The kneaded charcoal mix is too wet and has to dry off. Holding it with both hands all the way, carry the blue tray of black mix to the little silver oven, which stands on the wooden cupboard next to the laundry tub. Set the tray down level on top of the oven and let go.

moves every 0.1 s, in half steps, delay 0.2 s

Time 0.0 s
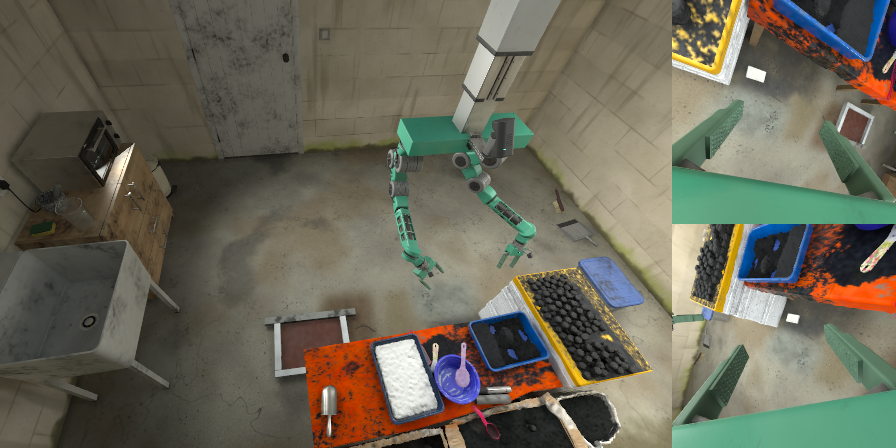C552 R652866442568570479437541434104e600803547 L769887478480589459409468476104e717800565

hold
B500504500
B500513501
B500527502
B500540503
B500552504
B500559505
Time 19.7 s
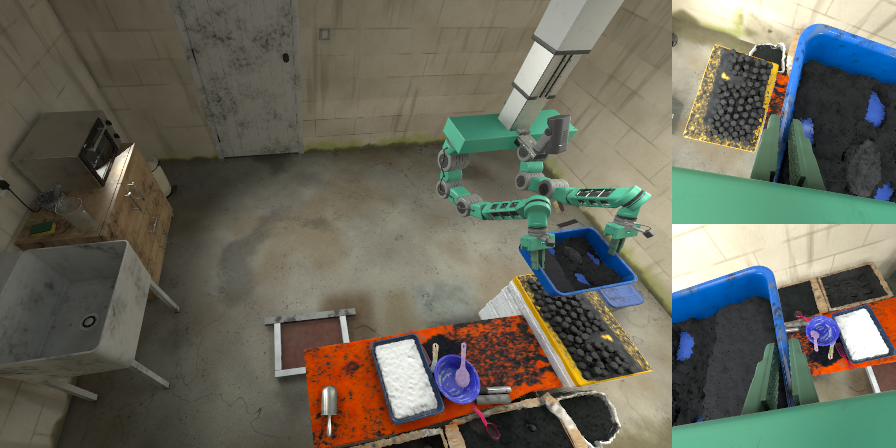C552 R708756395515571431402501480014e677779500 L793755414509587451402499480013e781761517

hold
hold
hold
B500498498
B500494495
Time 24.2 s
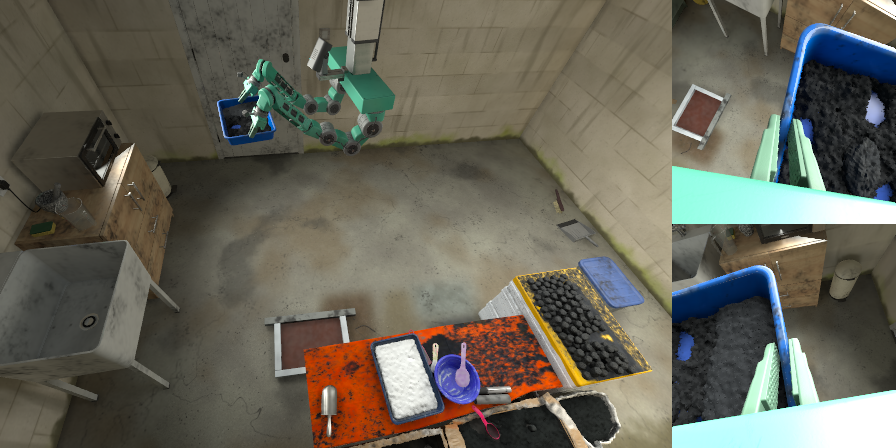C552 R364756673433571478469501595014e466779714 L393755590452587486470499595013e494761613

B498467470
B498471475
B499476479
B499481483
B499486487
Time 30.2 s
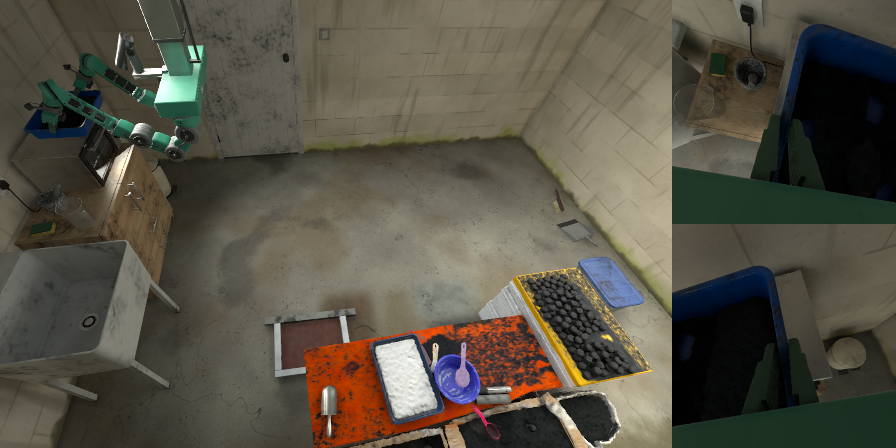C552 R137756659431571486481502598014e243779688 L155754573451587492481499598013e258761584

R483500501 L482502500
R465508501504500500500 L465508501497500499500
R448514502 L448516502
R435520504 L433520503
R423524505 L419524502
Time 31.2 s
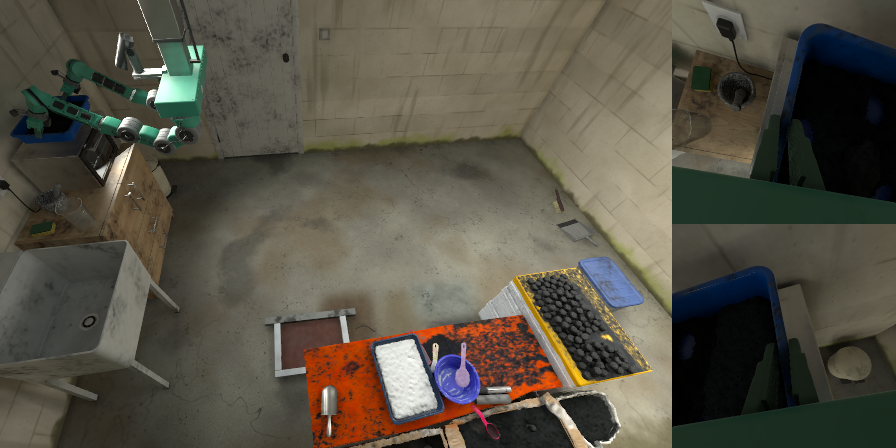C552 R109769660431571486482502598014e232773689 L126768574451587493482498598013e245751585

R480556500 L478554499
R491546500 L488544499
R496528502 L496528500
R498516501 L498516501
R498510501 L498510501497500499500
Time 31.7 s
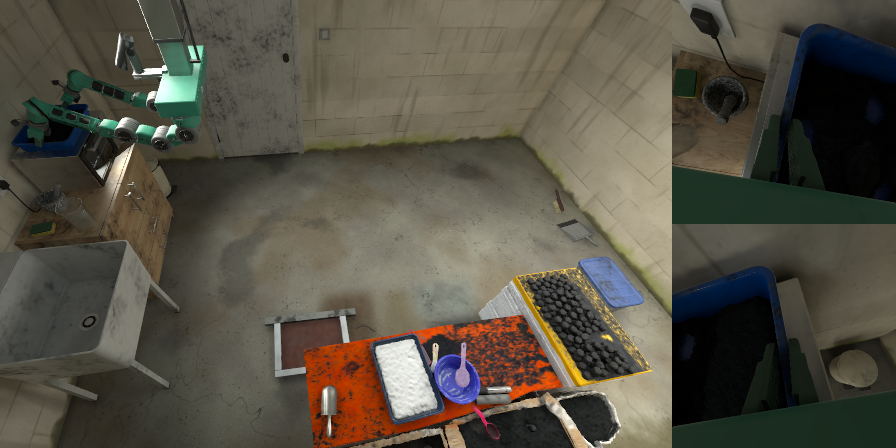C552 R105780661430570486482502598014e232778689 L122779575451587493482498598013e243755585

hold
hold
L500510500
R500498500503500501500 L500498500500500500500
hold
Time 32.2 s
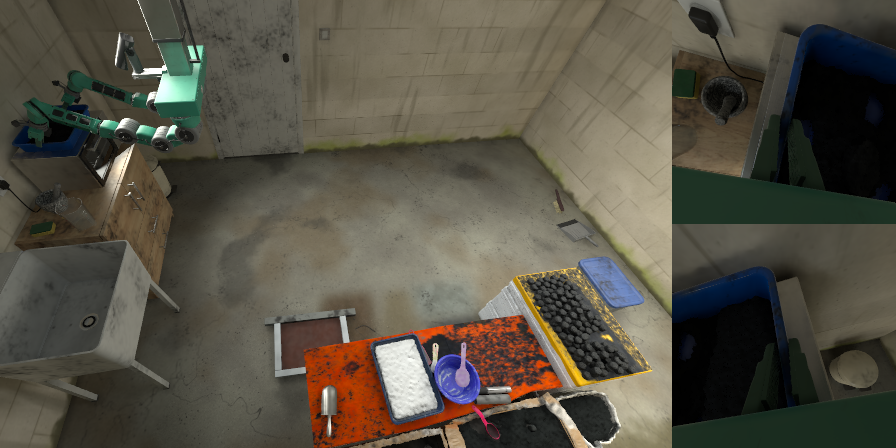C552 R105780661430570486482502598014e232778689 L122779575451587493482498598013e243755585

hold
hold
L500496500
hold
hold
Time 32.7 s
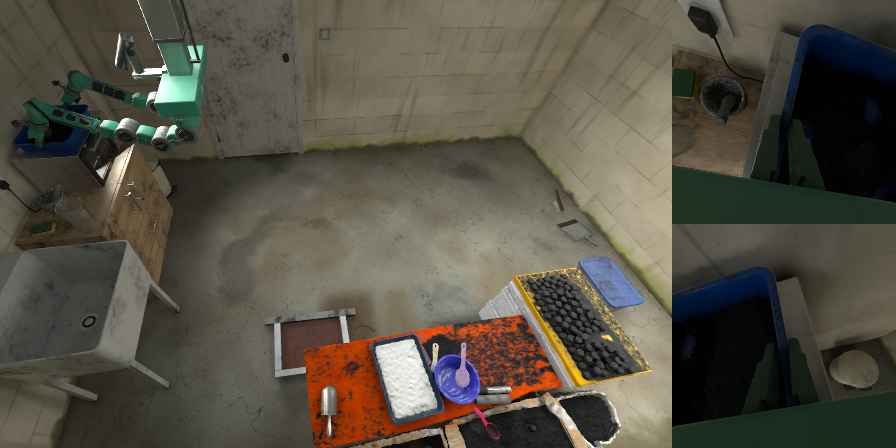C552 R105780661430570486482502598014e232778689 L122779575450587493482498598013e243755585

hold
R500500500500500500528 L500500500500500500529
hold
hold
hold
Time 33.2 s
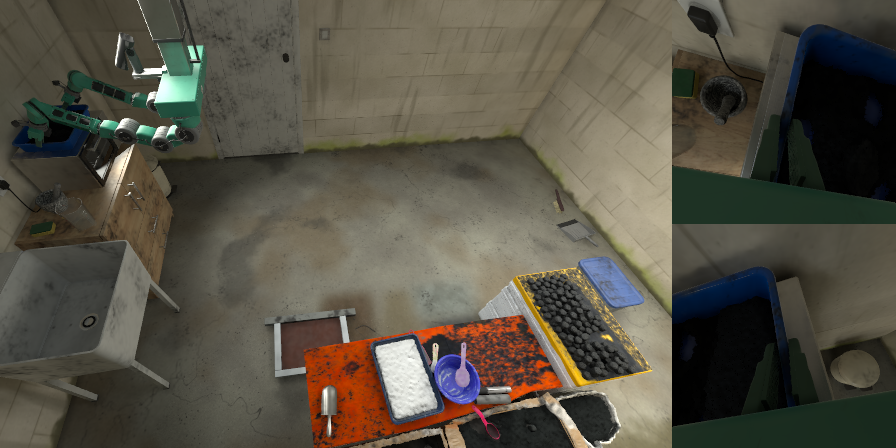C552 R105780661430570485483503598014e232778690 L122779575450587494482497598013e243755584

hold
L500502500
hold
hold
hold
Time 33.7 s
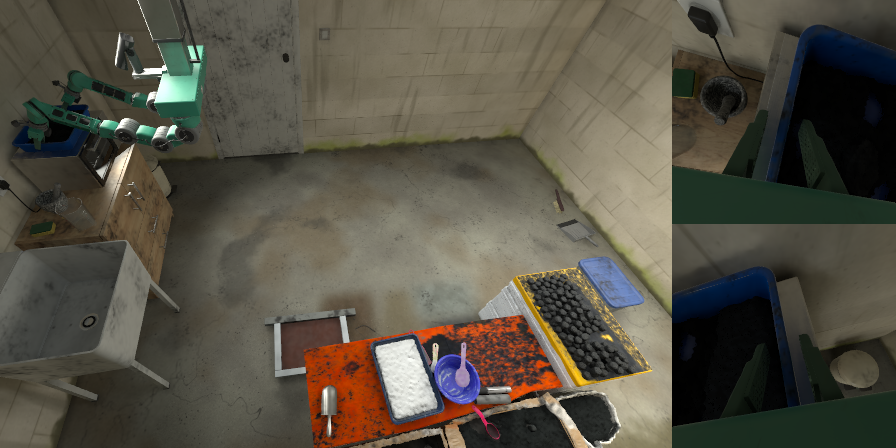C552 R105780661430570486483502598042e232778689 L122779575450587493482498598042e243755585

R505492502502500499500 L504494500497500499500
R512482503 L513484500
R525462506 L527464505497500504500
R539448508 L540446505498500505500
R558438510 L556436511498500510500
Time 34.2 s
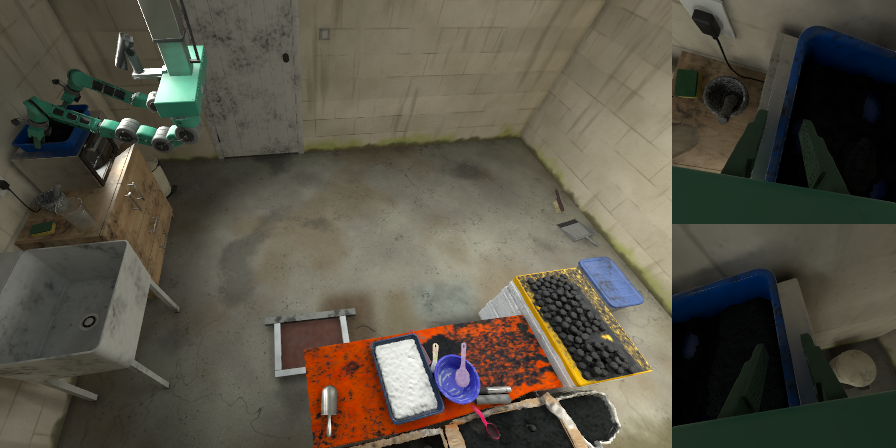C552 R109775661430570487482501598042e232777689 L126774575449586492482499598042e244756585

R574442512 L568438512499500516500
R586450515 L580448515498500519500
R592458517 L586454515496500520500
R586464515 L580458515495500518500
R578468512 L573466514496500515500
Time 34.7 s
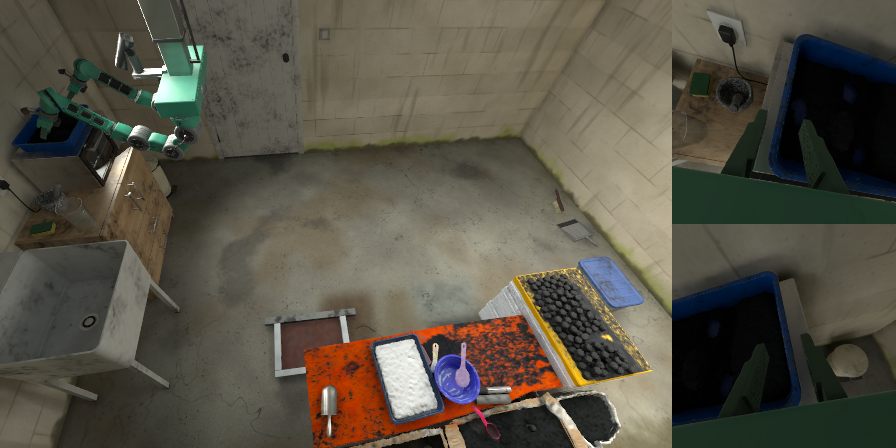C552 R128761665430570487483501598042e240780691 L144759578437577490483499598042e255770587

R562478509 L558474510499500512500
R547482507 L545480507500500509500
R529490504 L527488505498500505500
hold
L500500500500500500500
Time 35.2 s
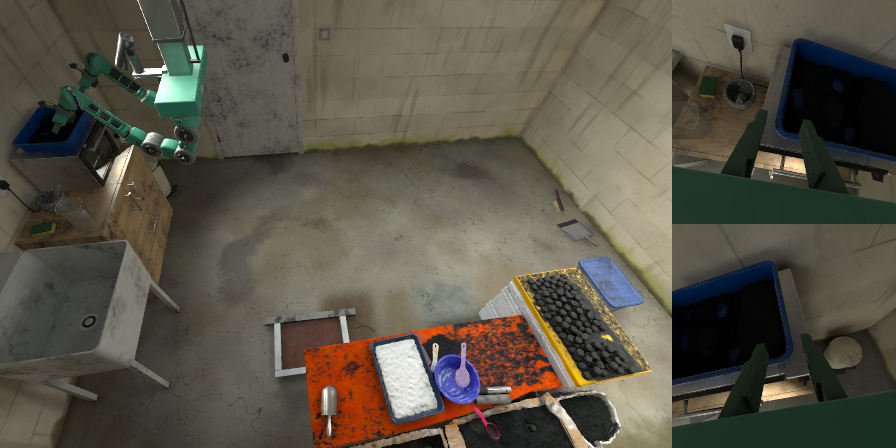C552 R141756667430570487482501598042e246782692 L156754580430571488483499598042e264779589

hold
L500500500
hold
hold
hold
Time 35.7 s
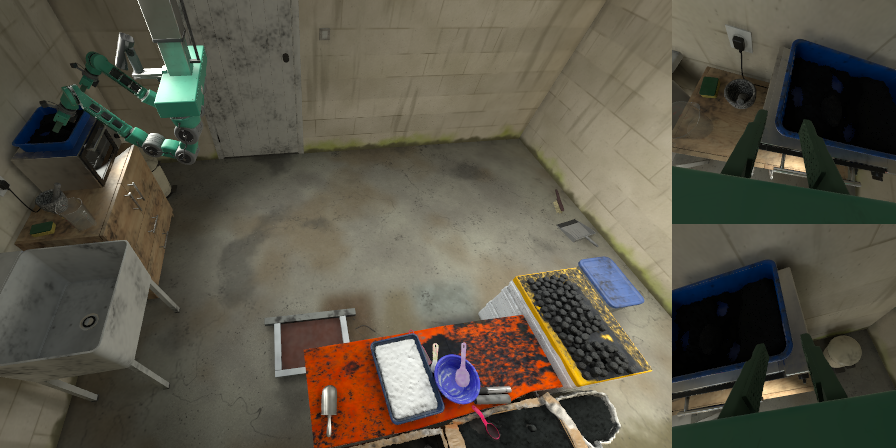C552 R141757667431571487482501598042e246782692 L156754580430571488483499598042e265779589

hold
hold
hold
hold
hold
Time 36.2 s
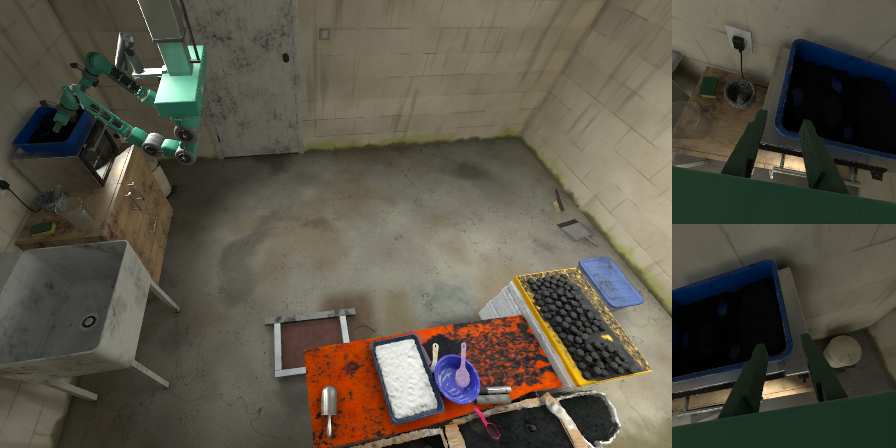C552 R141757667431571487482501598042e246782692 L156754580430571488483499598042e265779589

hold
hold
hold
hold
hold
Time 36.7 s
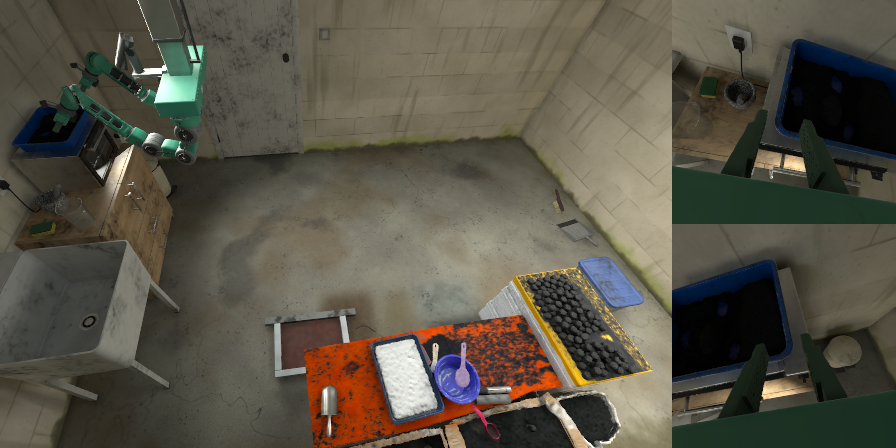C552 R141757667431571487482501598042e246782692 L156754580430571488483499598042e265779589

done
